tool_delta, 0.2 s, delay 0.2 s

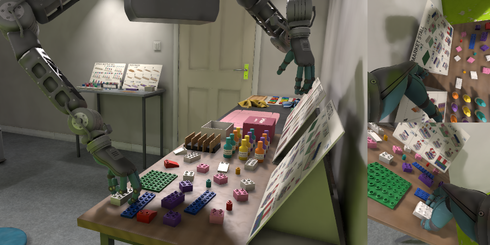R -156 376 746, 0 100 -1, 89 -1 -46, 41, tips 16 20 124, 23 76 125, 7 77 125, -10 41 67. L 348 83 998, -16 89 43, -30 -46 83, 96, tips 15 12 123, 21 -106 124, 4 -106 125, -13 -107 122. Base. Camera 390, 0 22 97, 100 -2 0

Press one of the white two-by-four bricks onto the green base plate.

R501495496500500500509t498491501i500499500m500499500r500500499 L500501500 B500500500
